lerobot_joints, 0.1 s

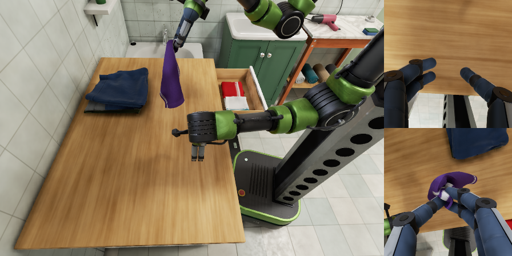R joints -26 25 102 37 -89 110, 593 102 1225, 38 16 -91, 18 -98 -9, 0, tips 0 -10 146, 12 4 147, -12 4 146. L joints 26 1 91 40 -98 84, 452 328 952, 0 0 -100, 29 -96 0, 36, tips 0 27 146, 12 -26 147, -12 -26 147. Torso joints 833. Base. Camera 380 705 1564, 15 -60 -78, -96 -28 3
{"right_j1.pos": -26.4, "right_j2.pos": 24.8, "right_j3.pos": 101.7, "right_j4.pos": 36.5, "right_j5.pos": -89.4, "right_j6.pos": 110.2, "right_grip.pos": 0, "right_thumb_x.pos": 0.0, "right_thumb_y.pos": -10.5, "right_thumb_z.pos": 145.5, "right_index_x.pos": 11.5, "right_index_y.pos": 4.3, "right_index_z.pos": 146.6, "right_middle_x.pos": -11.5, "right_middle_y.pos": 3.7, "right_middle_z.pos": 146.3, "left_j1.pos": 26.4, "left_j2.pos": 1.3, "left_j3.pos": 90.9, "left_j4.pos": 39.7, "left_j5.pos": -97.6, "left_j6.pos": 83.9, "left_grip.pos": 29, "left_thumb_x.pos": 0.0, "left_thumb_y.pos": 27.3, "left_thumb_z.pos": 145.8, "left_index_x.pos": 11.5, "left_index_y.pos": -25.7, "left_index_z.pos": 146.7, "left_middle_x.pos": -11.5, "left_middle_y.pos": -25.9, "left_middle_z.pos": 146.6, "t1.pos": 833.4, "forward.pos": 0.0, "left.pos": 0.0, "turn_left.pos": 0.0}

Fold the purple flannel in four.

{"right_j1.pos": -27.6, "right_j2.pos": 25.5, "right_j3.pos": 100.6, "right_j4.pos": 36.5, "right_j5.pos": -88.2, "right_j6.pos": 110.5, "right_grip.pos": 0, "right_thumb_x.pos": 0.0, "right_thumb_y.pos": 14.2, "right_thumb_z.pos": 131.8, "right_index_x.pos": 11.5, "right_index_y.pos": -13.9, "right_index_z.pos": 136.9, "right_middle_x.pos": -11.5, "right_middle_y.pos": -13.9, "right_middle_z.pos": 137.4, "left_j1.pos": 26.4, "left_j2.pos": 1.3, "left_j3.pos": 90.9, "left_j4.pos": 39.7, "left_j5.pos": -97.6, "left_j6.pos": 83.9, "left_grip.pos": 29, "left_thumb_x.pos": 0.0, "left_thumb_y.pos": 27.5, "left_thumb_z.pos": 145.9, "left_index_x.pos": 11.5, "left_index_y.pos": -25.6, "left_index_z.pos": 146.7, "left_middle_x.pos": -11.5, "left_middle_y.pos": -26.5, "left_middle_z.pos": 146.5, "t1.pos": 833.4, "forward.pos": -0.2, "left.pos": -0.1, "turn_left.pos": 0.0}
